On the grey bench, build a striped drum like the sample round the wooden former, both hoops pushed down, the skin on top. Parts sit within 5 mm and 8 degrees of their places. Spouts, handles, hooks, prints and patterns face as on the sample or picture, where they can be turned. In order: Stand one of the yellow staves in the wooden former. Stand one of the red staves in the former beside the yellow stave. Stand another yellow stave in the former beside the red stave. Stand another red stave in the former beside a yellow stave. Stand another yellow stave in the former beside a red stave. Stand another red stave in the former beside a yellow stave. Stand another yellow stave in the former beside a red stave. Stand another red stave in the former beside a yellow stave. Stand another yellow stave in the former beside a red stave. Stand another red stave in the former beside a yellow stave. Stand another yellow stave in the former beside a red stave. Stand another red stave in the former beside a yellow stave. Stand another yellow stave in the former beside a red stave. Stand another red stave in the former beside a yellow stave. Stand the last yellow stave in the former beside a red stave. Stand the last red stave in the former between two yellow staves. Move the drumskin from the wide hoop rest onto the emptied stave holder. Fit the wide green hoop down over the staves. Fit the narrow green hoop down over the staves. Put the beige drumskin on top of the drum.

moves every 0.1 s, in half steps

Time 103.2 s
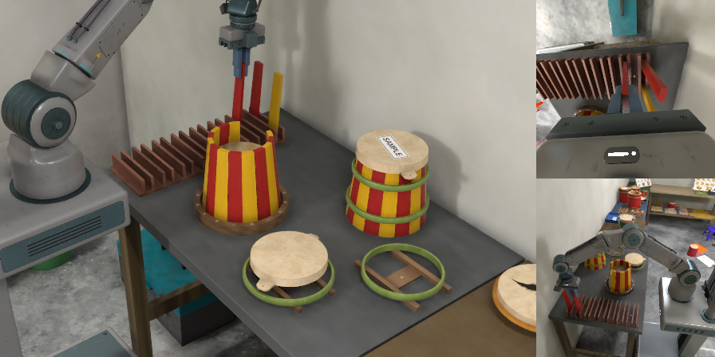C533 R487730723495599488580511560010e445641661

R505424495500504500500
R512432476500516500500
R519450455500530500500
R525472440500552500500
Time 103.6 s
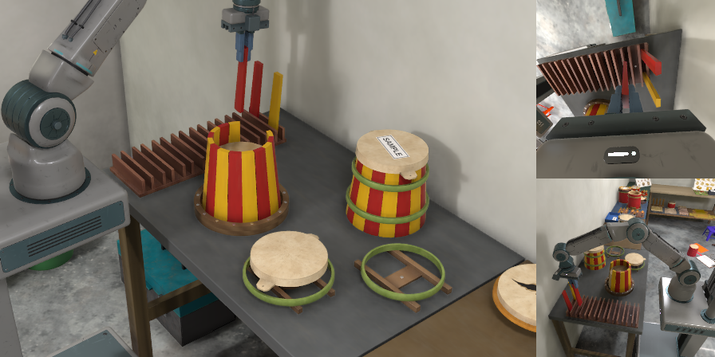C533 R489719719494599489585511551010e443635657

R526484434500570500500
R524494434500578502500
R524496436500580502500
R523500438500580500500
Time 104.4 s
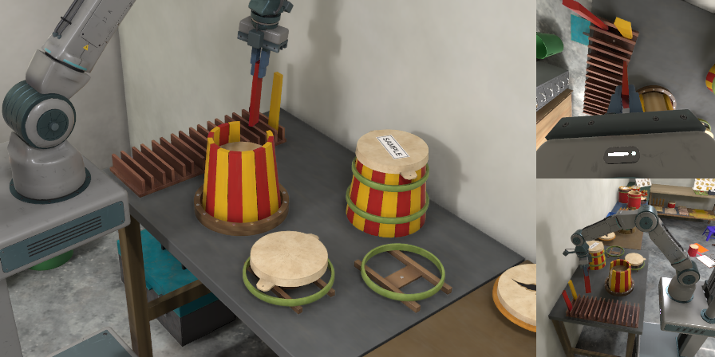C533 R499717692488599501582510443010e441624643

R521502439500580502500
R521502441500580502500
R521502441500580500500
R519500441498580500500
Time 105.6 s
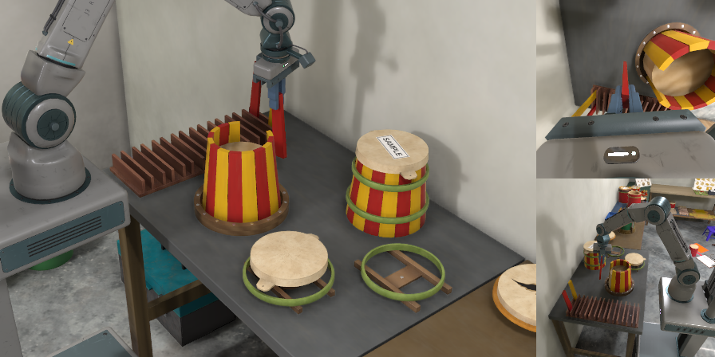C533 R509719657502599511435510425010e435615634

R491528436500556500500
R480532448500534500500
R476528465
R481518483
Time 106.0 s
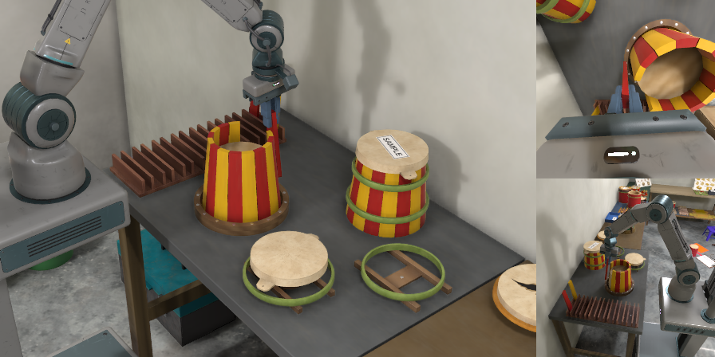C533 R505725647504599511421510440010e433613632

R491506494
R498500500500500500500
hold
hold
R495510495
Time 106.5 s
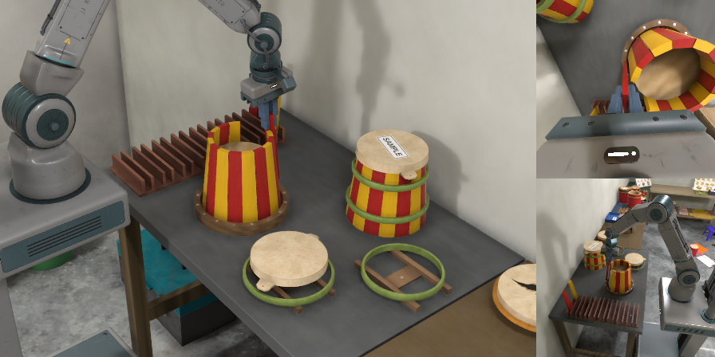C533 R505726647504599511421510440010e433613632

R490520491
R488528489
R492530492
R495532495
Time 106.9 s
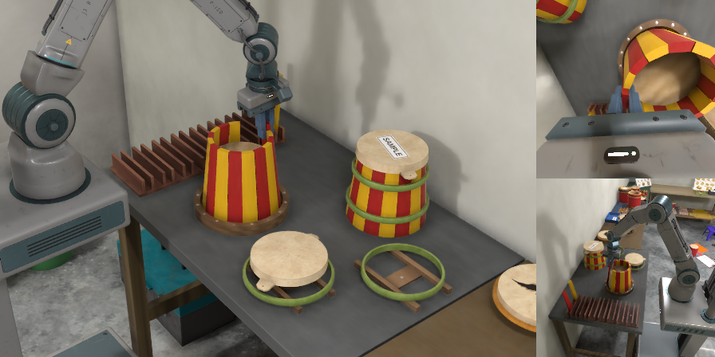C533 R502732645504599511421510440010e434614632

R500530498
R502518500
hold
hold
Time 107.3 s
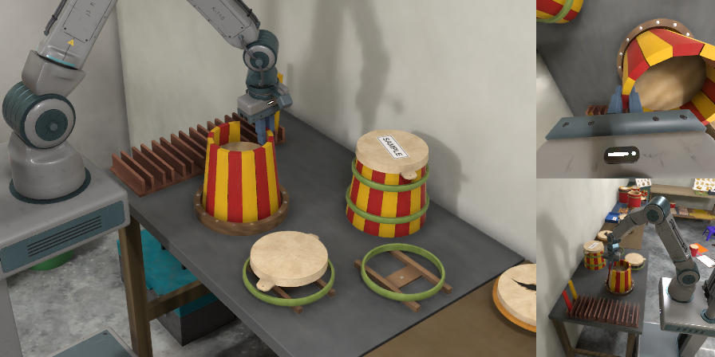C533 R503734645504599511421510440010e437615633

R500502500500500500522
hold
hold
hold
R498488500
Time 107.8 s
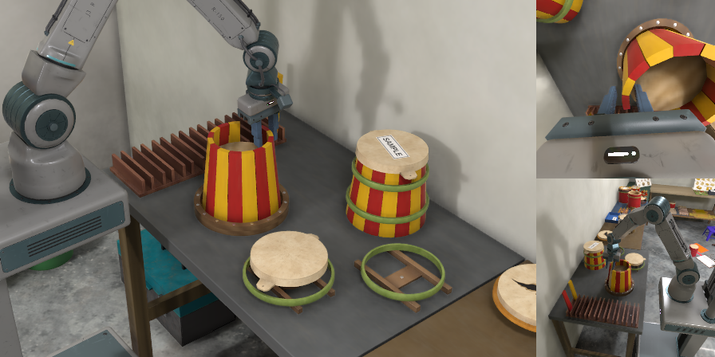C533 R503735645504599511420510440032e437615633

R499470498
R499446498
R498428500
R501428521500500502500
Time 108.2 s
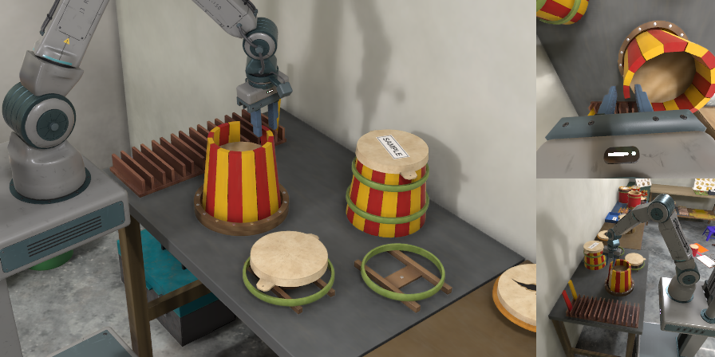C533 R502726645504599511420510440032e432612630

R507442555497500503500
R513466592495500505500e496516549
R515486617494500509500
R516496627494500509500
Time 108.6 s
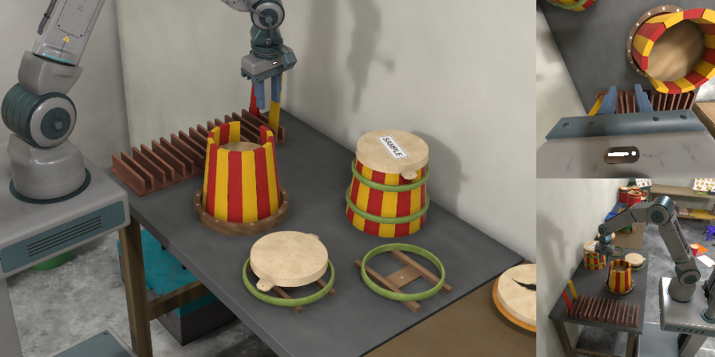C533 R504717660501600508420506440032e430614638

R517500632493500511500
R517500632494500509500
R517500632494500509500
R520502630494500509500
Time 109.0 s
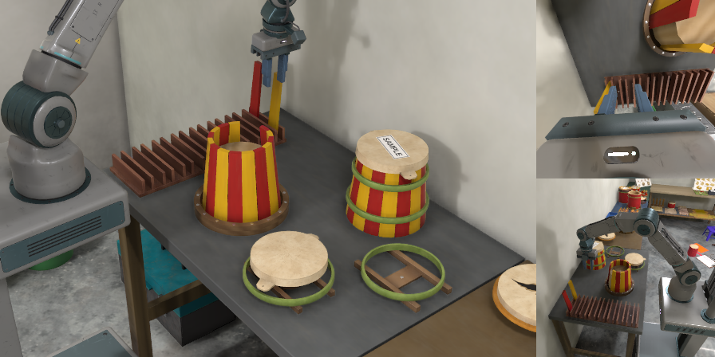C533 R508717687494600503420497440032e436626652

R519504632493500511500
R516516621494500509500
R511530599497500505500
R504550567
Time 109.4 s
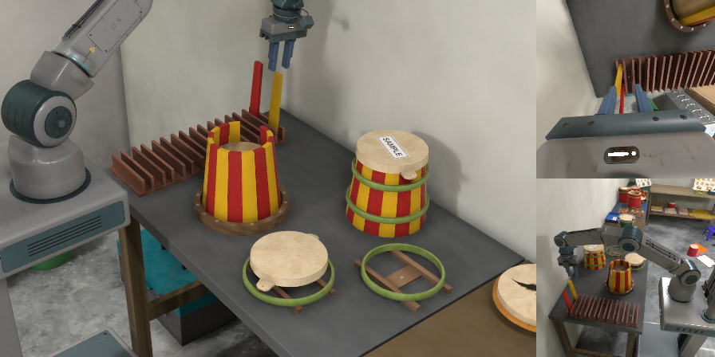C533 R511720711488599498420489441032e445645665

R498566534
R493570511
R493558502
R496540499500500500500
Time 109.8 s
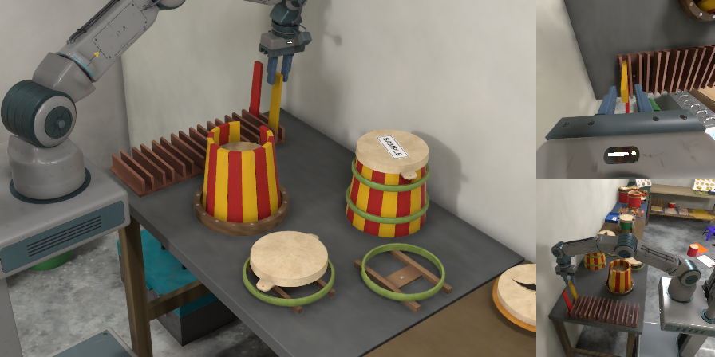C533 R510733715488599498420489440032e447652668

hold
hold
hold
hold
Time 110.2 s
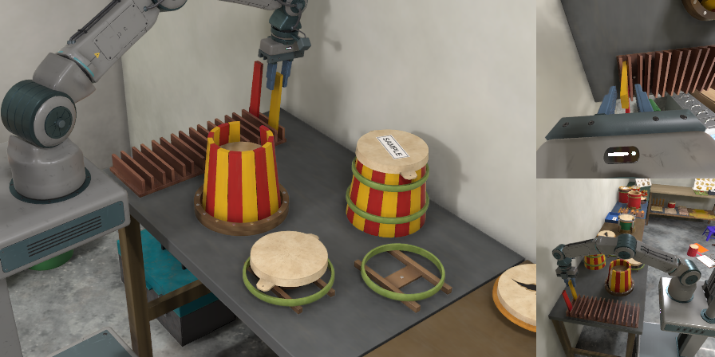C533 R510735715488599498420489441032e447653669

R502500500500500500468
R500500500
hold
hold
R500498500
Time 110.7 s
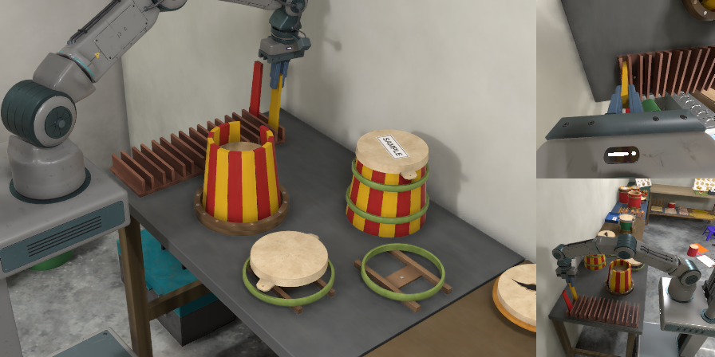C533 R510735715488599498420489441010e447653669

R500480500
R502460500
R502436500
R503428497500498500500
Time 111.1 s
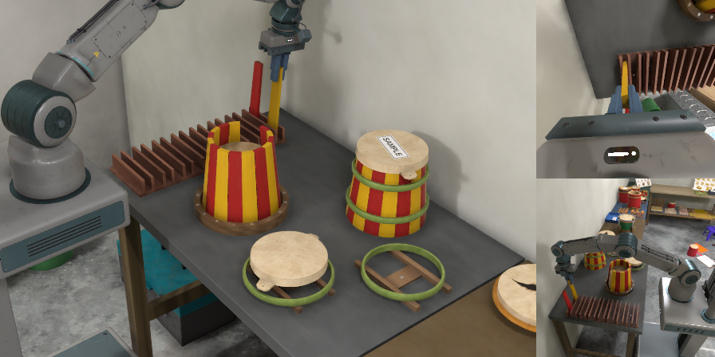C533 R510728715488599498420489441010e447651668

R499434485500486500500
R497450470500472500500
R493470461500450500500
R494482457500434500500
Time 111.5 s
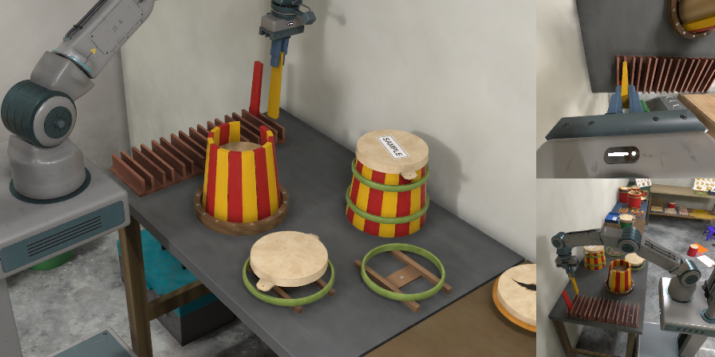C533 R510718710489599496433489427010e445644664

R492492457500424500500
R493494459500424500500
R492496459500424500500
R493498459500424498500
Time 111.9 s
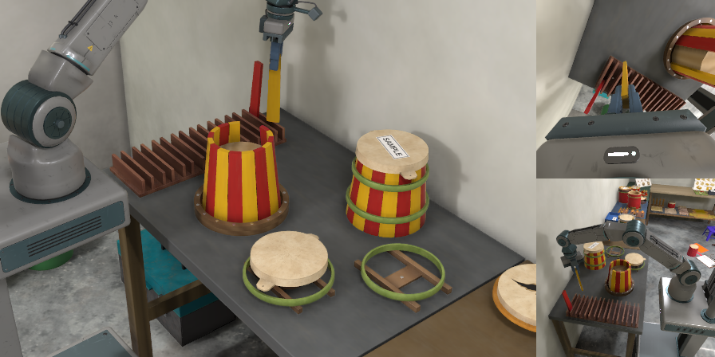C533 R508717703491599492472489405010e442637659

R492500457500422498500
R492500457500422500500
R494500457498422500500
R496500456498424500500
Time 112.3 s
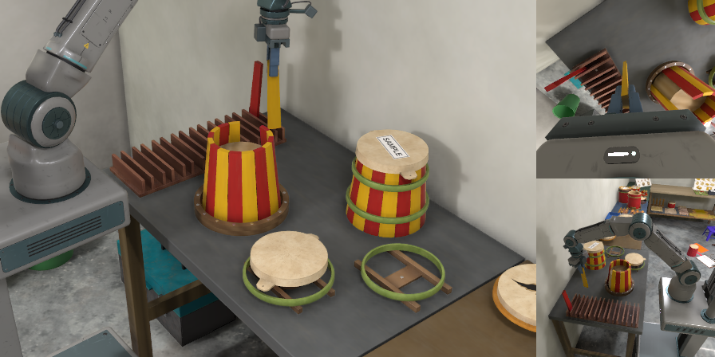C533 R507717693498599488532490406010e440629653

R494500457500424500500
R494500457500424500500
R494500455500422500500
R494500455500422500500
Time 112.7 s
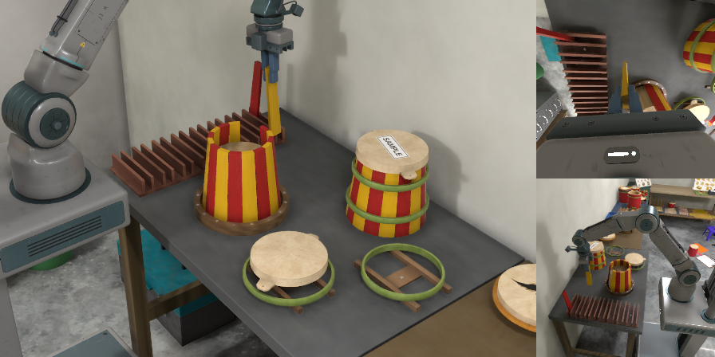C533 R506717685504599489575490435010e438622645

R496500456500424500500
R496500456500424500500
R496502456498424500500
R496502456498424500500
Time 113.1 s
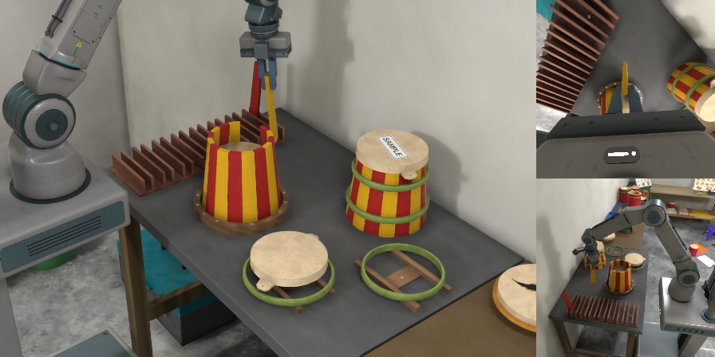C533 R505717677508599492597490476010e436616636

R496504456500424500500
R496504456500422500500
R496504458500422500500
R493506459500422500500
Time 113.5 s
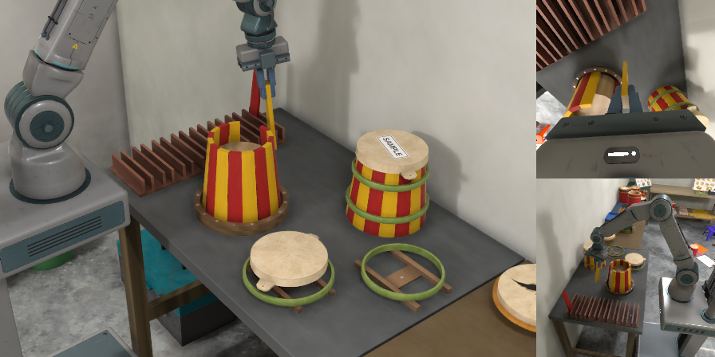C533 R504718667511599498593490535010e436613627

R493508459500424500500
R494512457498426500500
R491518453498432500500
R485524451500442500500
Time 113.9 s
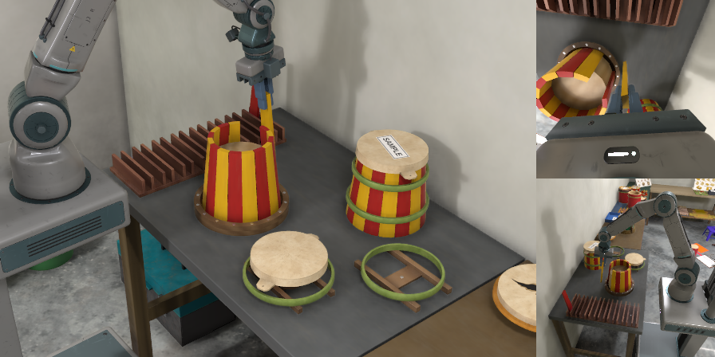C533 R503721659511599503564490576010e436611618

R482526456500464500500
R481522467e494494490
R488514483e494496501
R496506493500500500500
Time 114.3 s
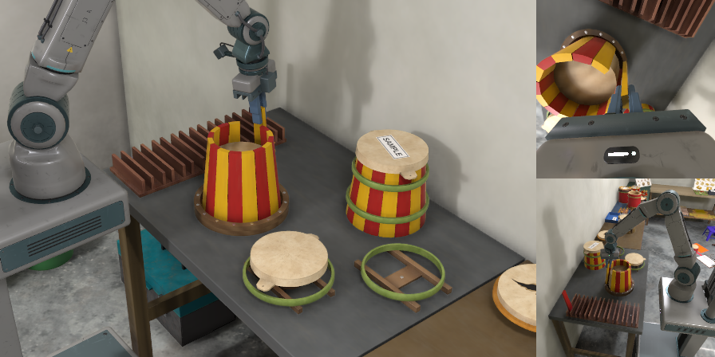C533 R499725652510599505551490585010e435610614

hold
hold
R500498502
hold
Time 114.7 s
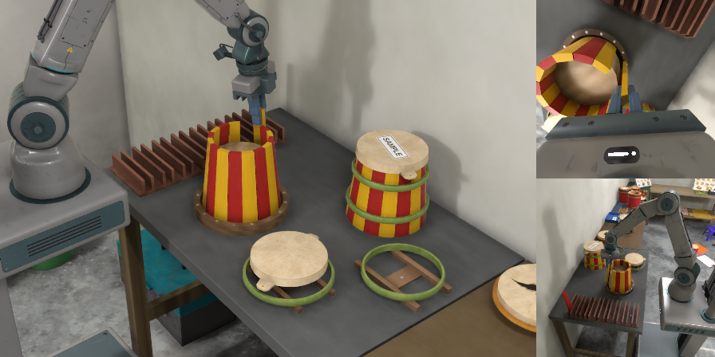C533 R499725652510599505551490585010e435610614

hold
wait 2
R498508493
R493520488
R493530486
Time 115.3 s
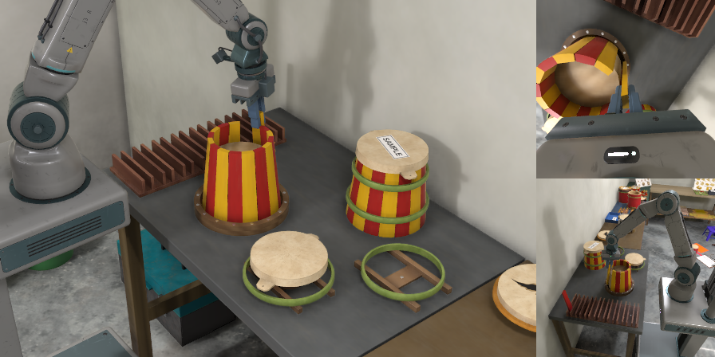C533 R498728650510599505551490585010e436610614

R495534488
R499534494
R500530498
R500518500
